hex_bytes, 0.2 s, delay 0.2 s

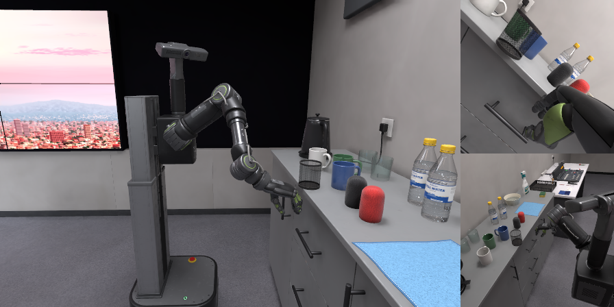R 192 374 782, 26 97 1, 97 -26 3, 26, tips 16 29 113, 25 71 114, 6 71 114, -11 72 111, -27 73 99. Camera 1208, 0 23 97, 100 0 0

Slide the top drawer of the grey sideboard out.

86687E9F7800800800AE3800800800800800800800800800800800800800800800
